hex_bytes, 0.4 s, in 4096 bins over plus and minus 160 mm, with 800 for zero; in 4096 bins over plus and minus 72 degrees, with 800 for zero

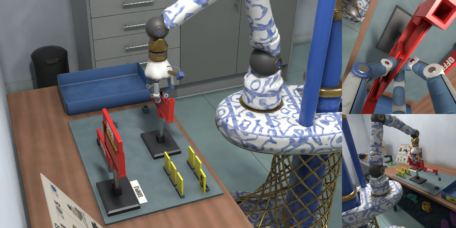R -43 838 1405, 1 100 -2, -93 0 -36, 1, tips 0 -11 147, 6 4 145, -6 4 146. Base. Camera 1833, 0 54 84, 100 0 0

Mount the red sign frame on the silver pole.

7F98537FB800800800FFF800800800800800800800800800800800800
